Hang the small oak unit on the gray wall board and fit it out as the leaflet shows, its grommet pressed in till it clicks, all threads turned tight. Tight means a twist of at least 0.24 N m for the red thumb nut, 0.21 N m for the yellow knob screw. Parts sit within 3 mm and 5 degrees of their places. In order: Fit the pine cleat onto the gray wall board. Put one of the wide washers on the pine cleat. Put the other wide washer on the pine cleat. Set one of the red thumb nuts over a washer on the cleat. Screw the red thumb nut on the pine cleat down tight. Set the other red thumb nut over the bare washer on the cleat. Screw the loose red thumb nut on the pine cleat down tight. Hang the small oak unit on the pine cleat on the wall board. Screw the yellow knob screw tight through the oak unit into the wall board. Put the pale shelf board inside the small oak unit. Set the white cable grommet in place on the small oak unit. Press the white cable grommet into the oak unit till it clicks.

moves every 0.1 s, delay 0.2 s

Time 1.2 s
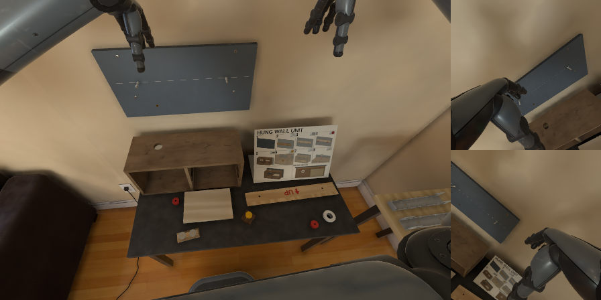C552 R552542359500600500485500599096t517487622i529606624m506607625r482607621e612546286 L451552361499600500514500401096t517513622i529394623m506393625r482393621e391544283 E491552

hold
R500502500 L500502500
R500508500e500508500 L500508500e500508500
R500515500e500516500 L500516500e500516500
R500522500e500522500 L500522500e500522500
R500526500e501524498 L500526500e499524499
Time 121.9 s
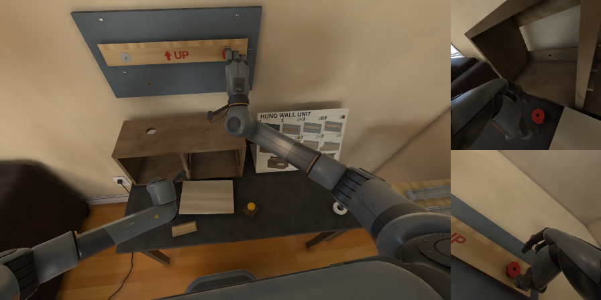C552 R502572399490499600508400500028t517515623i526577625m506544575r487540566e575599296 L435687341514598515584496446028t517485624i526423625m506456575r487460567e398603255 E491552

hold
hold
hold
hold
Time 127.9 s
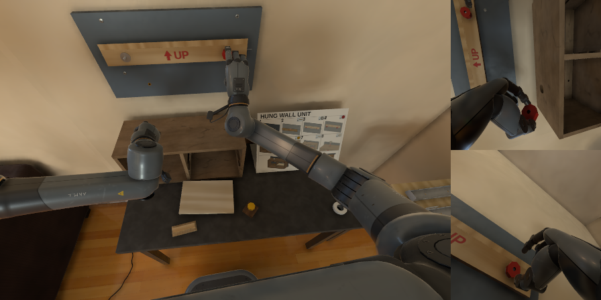C552 R502572399490499600508400500028t517515623i526577625m506544575r487540566e575599296 L427613349423554532463502407015t517475624i525432625m506455564r486457557e380559268 E491552

L495476513494519518500
L495476513493519519500
L494477512493519519500
L494478512493519518500
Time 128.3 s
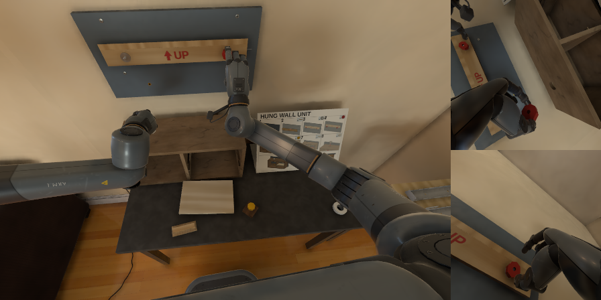C552 R502572399490499600508400500028t517515623i526577625m506544575r487540566e575599296 L425602356422535551440479423015t517475624i525432625m506455564r486457557e378549265 E491552

L494478512493520518500t502484496
L494479512493520519500e497477488
L493479512493519519500e498477489
L493478512493519518500
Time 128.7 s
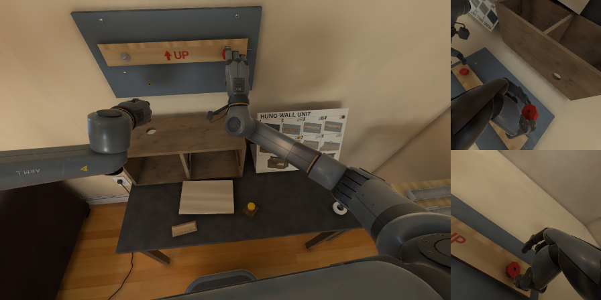C552 R502572399490499600508400500028t517515623i526577625m506544575r487540566e575599296 L423592362432520571430453446015t517475624i525432625m506455564r486457557e376540260 E491552

L493479512493519518500
L493479512493519519500
L494478513493519518500
L494479515493518517500
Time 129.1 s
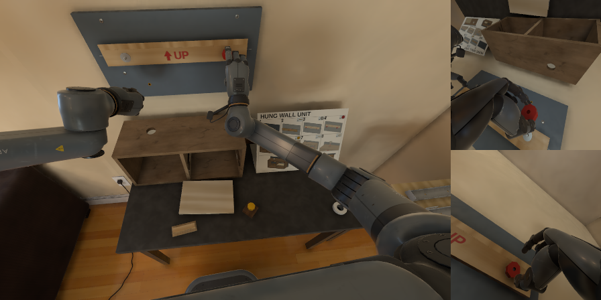C552 R502572399490499600508400500028t517515623i526577625m506544575r487540566e575599296 L420582368451511587435429473015t516475624i525432625m506455564r486457557e376532256 E491552

L494485521495514514500
L497494531497508508500
L498499531498504504500
L499501517
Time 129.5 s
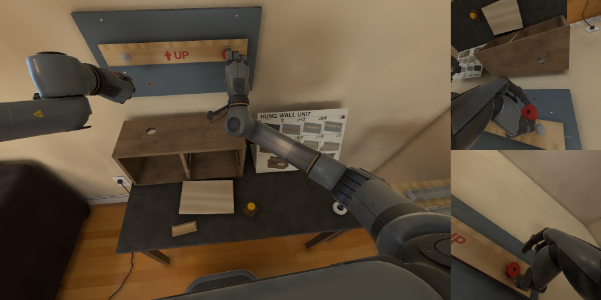C552 R502572399490499600508400500028t517515623i526577625m506544575r487540566e575599296 L418575377471510595449415493015t516475624i525432625m506455564r486457557e379526259 E491552

L500500504
hold
hold
hold
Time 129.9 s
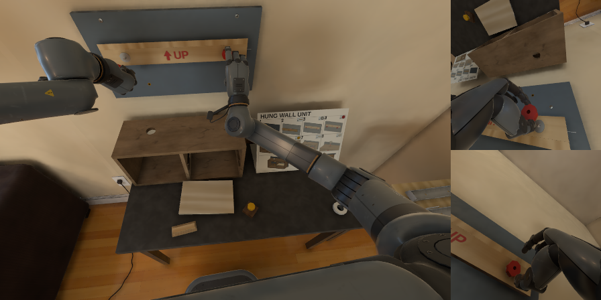C552 R502572399490499600508400500028t517515623i526577625m506544575r487540566e575599296 L418575384472511596450413496015t516475624i525432625m506455564r486457557e380526262 E491552

hold
L500501501
hold
hold
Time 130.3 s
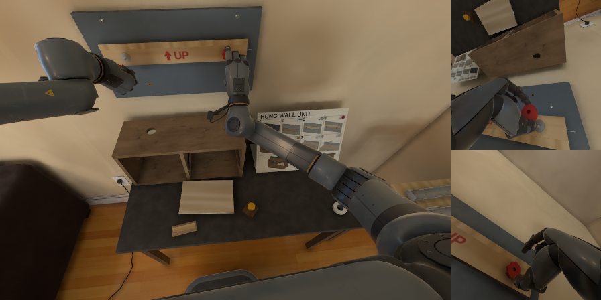C552 R502572399490499600508400500028t517515623i526577625m506544575r487540566e575599296 L418575383472511595450413495015t516475624i525432625m506455564r486457557e380526262 E491552

hold
hold
hold
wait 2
L500499509501500500500
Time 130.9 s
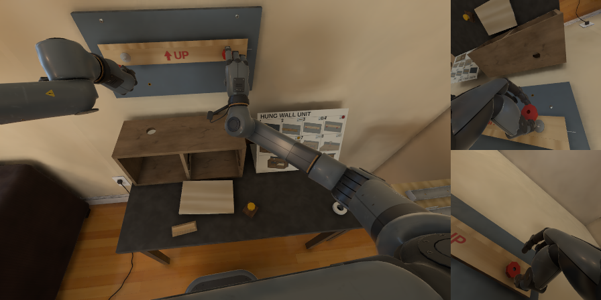C552 R502572399490499600508400500028t517515623i526577625m506544575r487540566e575599296 L418575384472511595450413495015t516475624i525432625m506455564r486457557e380526262 E491552

L500499519502500500500e507500514
L500499523502501500500e508500515
L500499521502501500500e508501514
L499499517
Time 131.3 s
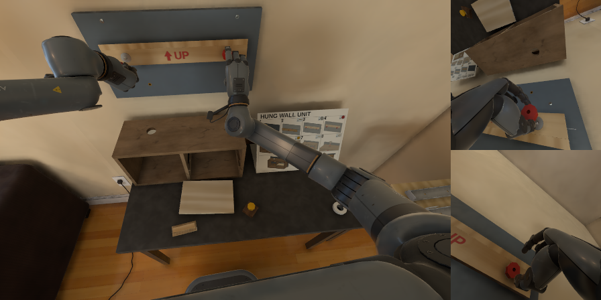C552 R502572399490499600508400500028t517515623i526577625m506544575r487540566e575599296 L418575390473509596450413494015t516475624i525432625m506455564r486457557e383526267 E491552

L498499512501500500500
L499499506
hold
hold
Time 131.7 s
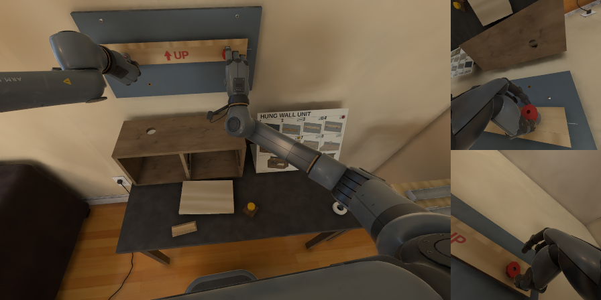C552 R502572399490499600508400500028t517515623i526577625m506544575r487540566e575599296 L417575396473507596450414493015t516475624i525432625m506455564r486457557e385526271 E491552

hold
hold
hold
L500500499
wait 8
L500500501t504484496
L499500502500500501500
hold
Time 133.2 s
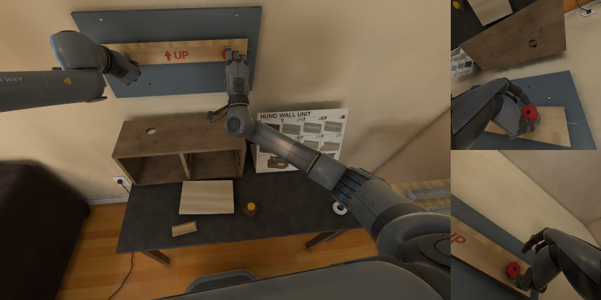C552 R502572399490499600508400500028t517515623i526577625m506544575r487540566e575599296 L418575396473507596450414493015t516475624i525432625m506455564r486457557e385527271 E491552

hold
L500499500
hold
hold
hold
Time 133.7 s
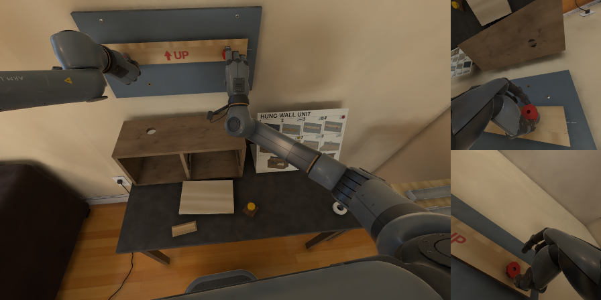C552 R502572399490499600508400500028t517515623i526577625m506544575r487540566e575599296 L417574397473507596451413493015t517475624i525432625m506455564r486457557e385526271 E491552

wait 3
L501500500
L501500500500500499500
hold
hold
L500500500
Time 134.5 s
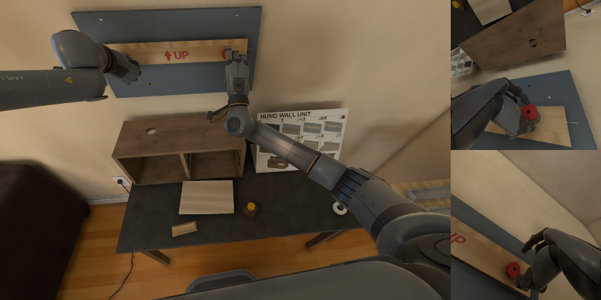C552 R502572399490499600508400500028t517515623i526577625m506544575r487540566e575599296 L418575397473507596450414493015t517475624i525432625m506455564r486457557e385526271 E491552

hold
L500500500
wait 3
L500499501
L500499503
L500499503
L500500503
L500500502
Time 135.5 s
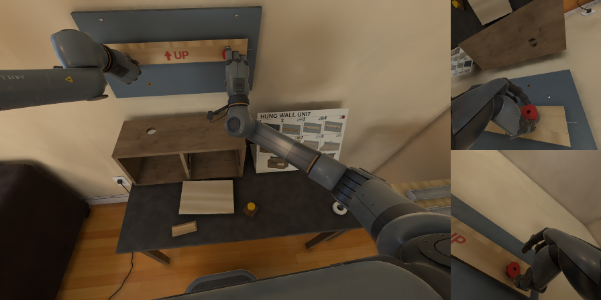C552 R502572399490499600508400500028t517515623i526577625m506544575r487540566e575599296 L417574398473507596450414493015t517475624i525432625m506455564r486457557e386527272 E491552

L500500501500500501500
L500500501499500504500
L500500501499500507500
L501500501499500511500
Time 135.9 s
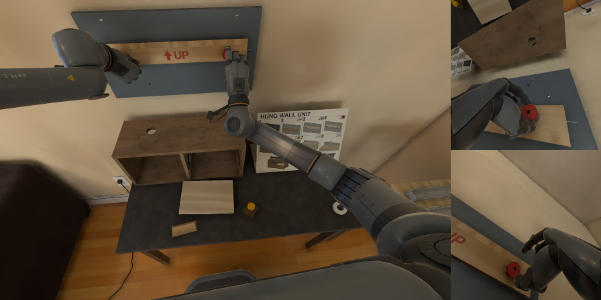C552 R502572399490499600508400500028t517515623i526577625m506544575r487540566e575599296 L417575398473507596451413493015t517475624i525432625m506455564r486457557e387526273 E491552

L500500502499500515500
L500500503499500516500
L500501502499500516500
L500501501498500516500
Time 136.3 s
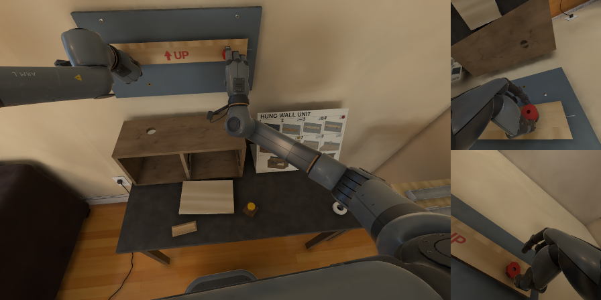C552 R502572399490499600508400500028t517515623i526577625m506544575r487540566e575599296 L417575399472504596468405495015t517475624i525432625m506455564r486457557e390525276 E491552

L500500500498500515500
L500500500499500510500
hold
hold
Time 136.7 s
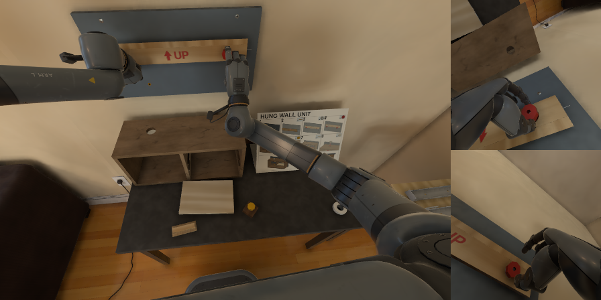C552 R502572399490499600508400500028t517515623i526577625m506544575r487540566e575599296 L417575400472500596490401497015t517475624i525432625m506455564r486457557e393524279 E491552

hold
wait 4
L500500500500501500500t502487497i499515496
L499502500500503500500t501494499i500506499
L499503500500503500500t500501500i500499500
